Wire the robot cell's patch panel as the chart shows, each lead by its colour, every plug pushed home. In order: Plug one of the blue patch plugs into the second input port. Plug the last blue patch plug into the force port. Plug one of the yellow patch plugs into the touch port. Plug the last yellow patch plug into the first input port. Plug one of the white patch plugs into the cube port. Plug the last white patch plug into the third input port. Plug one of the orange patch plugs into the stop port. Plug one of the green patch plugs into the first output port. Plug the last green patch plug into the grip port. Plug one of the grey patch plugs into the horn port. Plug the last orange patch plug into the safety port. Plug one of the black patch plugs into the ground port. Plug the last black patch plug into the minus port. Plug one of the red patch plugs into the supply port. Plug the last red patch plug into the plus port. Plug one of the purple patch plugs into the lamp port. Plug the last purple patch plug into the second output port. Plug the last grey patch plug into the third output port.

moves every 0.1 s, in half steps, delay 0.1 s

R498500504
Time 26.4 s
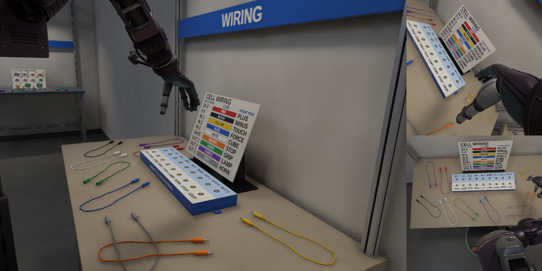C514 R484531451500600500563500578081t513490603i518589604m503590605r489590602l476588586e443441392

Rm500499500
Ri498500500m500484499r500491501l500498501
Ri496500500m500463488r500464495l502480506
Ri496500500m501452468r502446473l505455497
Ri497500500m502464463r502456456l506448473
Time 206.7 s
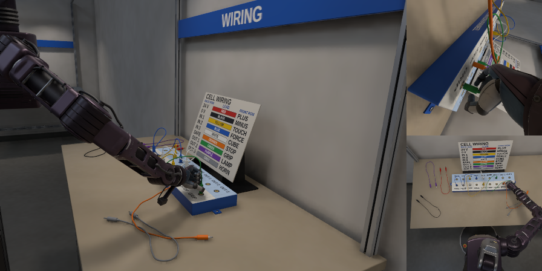C514 R504600479586547520477500597012t514522591i514556591m506537562r492534555l482532550e436532415

R497496501
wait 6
R497500501
hold
hold
R497502501
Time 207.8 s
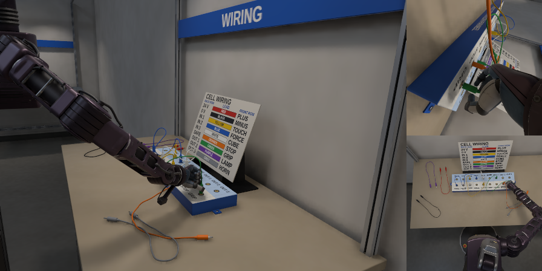C514 R504600479586547520477500597012t514523591i514556591m506537562r492534556l482532550e436532415

R499504502t500504500i500495501
hold
Rt500504500
Ri501494500
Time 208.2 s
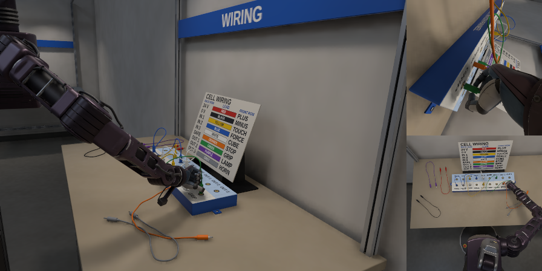C514 R504601479586547520477500597006t514526591i515552592m506537562r492534556l482532550e436533416

Rt500502500i501494500
Ri500499499
Rt501502498i501495497
Rt501511494i502488492m500500498r500500498l500501498
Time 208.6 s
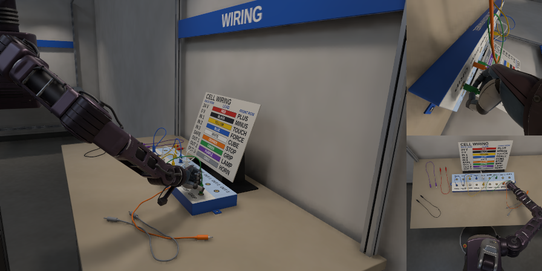C514 R504601479586547520477500597004t514527591i515550592m506537562r492534556l482532550e436533416

Rt502517490i504482488m500500497l501500498
Rt502518489i502481487r500500497
Rm500500497l501500498
R496502498t503517490r500500498
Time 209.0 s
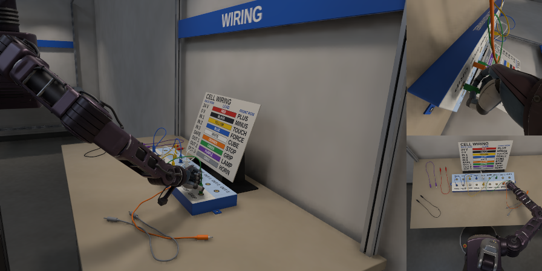C514 R504601479586547520477500597001t514529589i516548592m506537559r492534553l483533548e436533416

R498506499m500500497r500500498l500500498
R497508501r500500498l500500498
R497512501
R498516499i504481487m500500498r500500498l500500498
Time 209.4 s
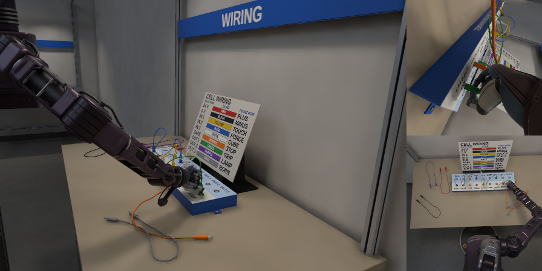C514 R504601479586546520477500597001t514529589i516548592m506537556r492534551l482533545e436533416

R498518499
R498520499
R500518500m500501498r500501498l500501499e504504511
Re505502509
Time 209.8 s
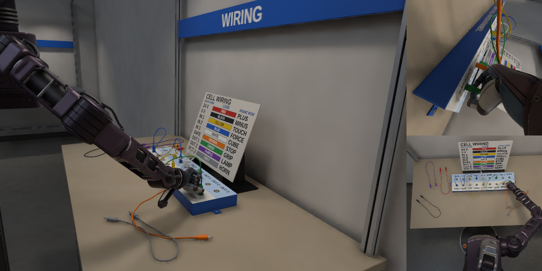C514 R504602479586546521477499597001t513529589i515548591m506537554r492534549l482533544e437534418

hold
hold
Rt504517491r499501499l500501499
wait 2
R498504499
R496496498
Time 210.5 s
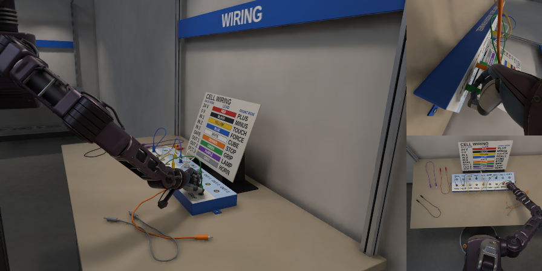C514 R504602479586547521477499597001t512529589i515548591m506538553r491535547l482535543e437533418

R498494499
R498494499r500501500
R498496499t503512495i503487492m500499502r500500501l500500501
R494496499t501501500i500499497m500500505r500499505l500499503
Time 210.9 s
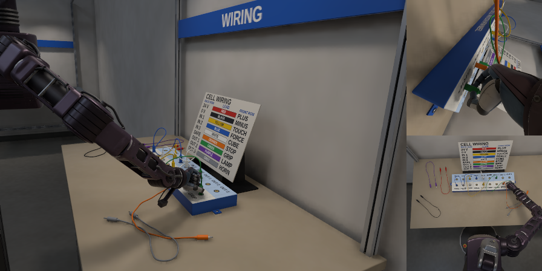C514 R504602479586547520477500597001t514529589i515548592m506538553r491536547l482535543e437533417

R482488496t500494502i499508500m500499508l501498506
R468476493t500492502i499510500m500500507r500499507l500499504
R458454490t500492501i499509500m500499504r500499504
R457436492t500496500i499504500m500500502l500500501
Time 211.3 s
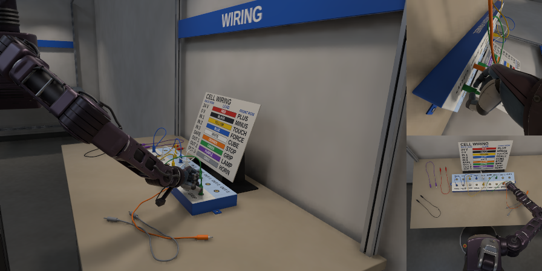C514 R501599478586547520477500597011t514523591i514556592m506537561r491534554l482533548e434532410

R459422493t500500499r500500501l501500501e467470439
R463424498500500500500i500499500e474466449
R475446501l500500501
R487474503l500500501
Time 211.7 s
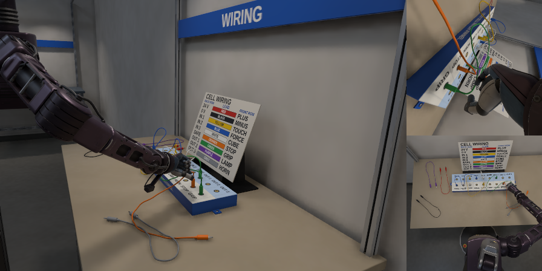C514 R494586476586547520478500597013t514521591i514558591m506537562r491534555l482533548e429526401

Rl500500501
hold
hold
hold
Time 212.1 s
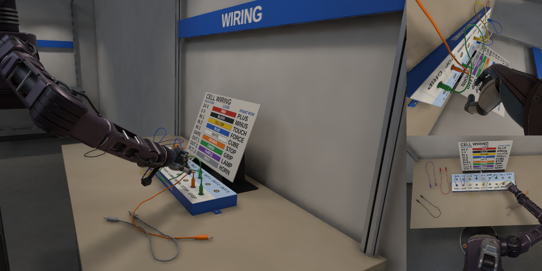C514 R494584476586547520477500597013t514522590i514557591m506537562r491534555l482533549e429525400

hold
hold
R496498504
hold
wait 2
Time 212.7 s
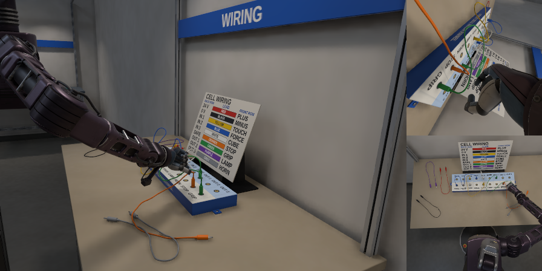C514 R493584476586547520477500597013t514522590i514557591m506537562r491534555l482533549e429525400

R486482488499498515500i500499500
R473468473500498531500
R458464459499500547500
R448474456498504555500
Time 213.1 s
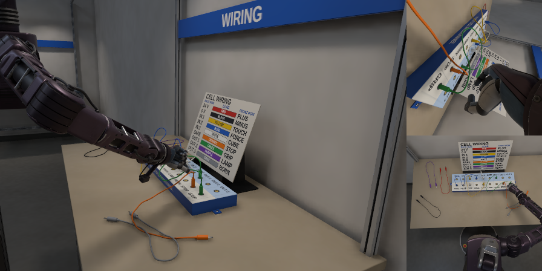C514 R490581473579558520477497597012t514522590i514557591m506537562r491534555l482533549e426520396

R440488455494508562500
R439498457493510564500
R436504457494512566500
R435502459496512567500
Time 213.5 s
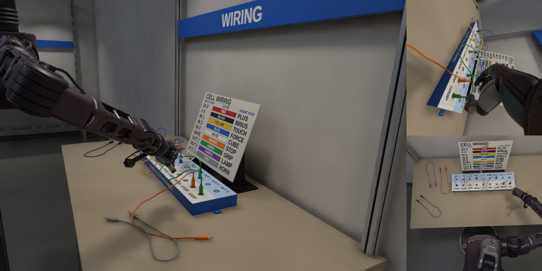C514 R479580463552584515484493598012t514522590i514557591m506537562r491534555l482533549e423512390

R436498462499510566500
R435496464499510566500
R435494464501512565500
R435496464501514565500
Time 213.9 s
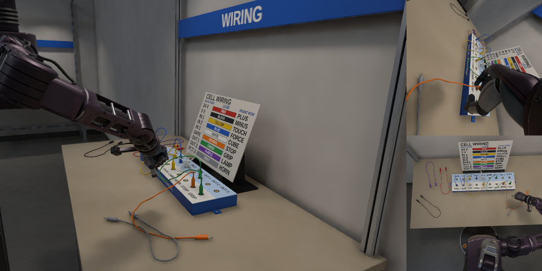C514 R465581455513599511495490599012t514522590i514557591m506537562r491534555l482533549e420509388

R438510463501516565500
R441528466499516564500
R450560471496516558500
R461584481494514548500
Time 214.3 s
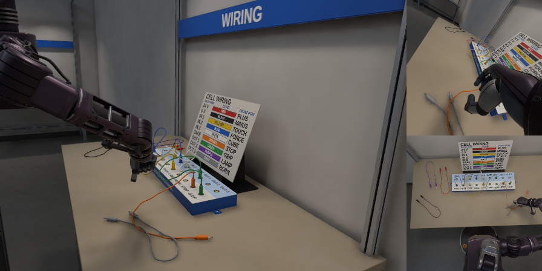C514 R453583448473596512510490599012t514522590i514557591m506537562r491534555l482533549e420510388

R472596489493512537500
R482590496494510526500
R487576498494506517500
R493560501495504511500
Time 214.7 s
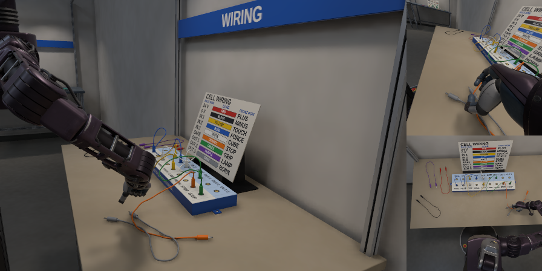C514 R447600446452587512519497598012t514522590i514557591m506537562r491534555l482533549e424521394

R496534500496502504500
R499514502
hold
hold
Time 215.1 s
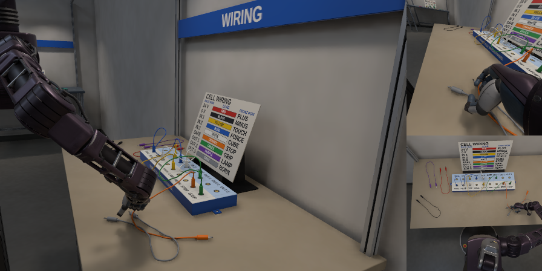C514 R446607446449586511520500598012t514522590i514557591m506537562r491534555l482533549e424524396

hold
hold
hold
R500498500
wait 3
R481514511
R465530521
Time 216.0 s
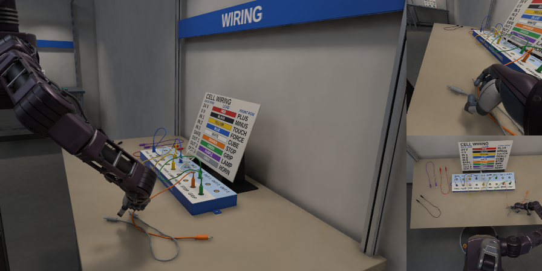C514 R447606445450586510520500598012t514522590i514557591m506537562r491534555l482533549e424524396

R455540524
R461538521
R471536514
R479534510
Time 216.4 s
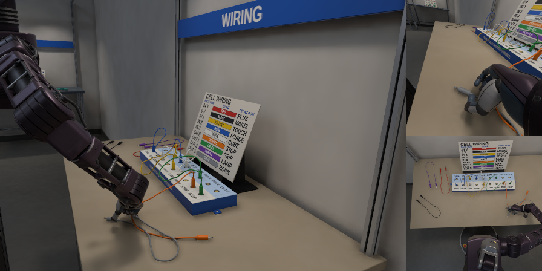C514 R439614449450586510520500598012t514522590i514557591m506537562r491534555l482533549e423528397

R488528505
R492522503
R495512502
Rl501499501
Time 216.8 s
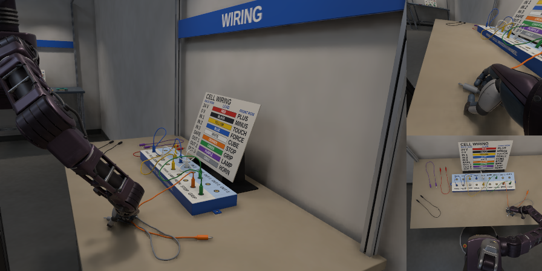C514 R437618450450586511520500598012t515522590i514556591m506537562r491534555l482533549e423531398

hold
R497506501499500502500i500501501m499500501
hold
Rt499500501
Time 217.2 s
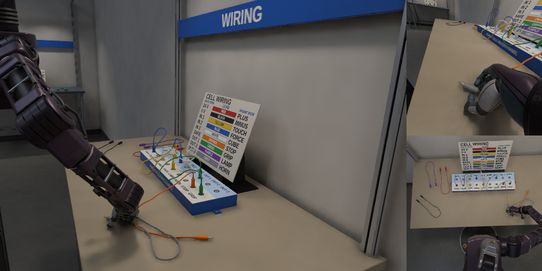C514 R437618450450586511520500598012t515522590i515556591m505537562r491534555l483532550e423531398

Rt499505501i500496501
Rt500505501
Ri500495500
Rt499503500i500495500
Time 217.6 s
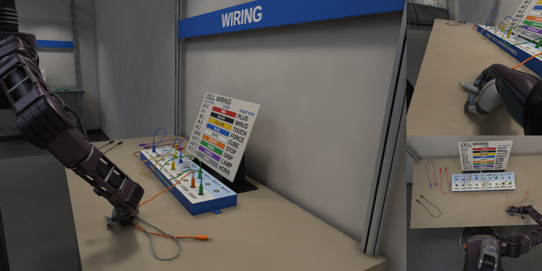C514 R437618450450586511520500598008t515525591i515554592m505536562r491534555l483532550e423531398

Ri500495500
Rt499499500i501495500
Rt499498500i500499500l500501500
Rt500504498i501495498m500500499l500501499
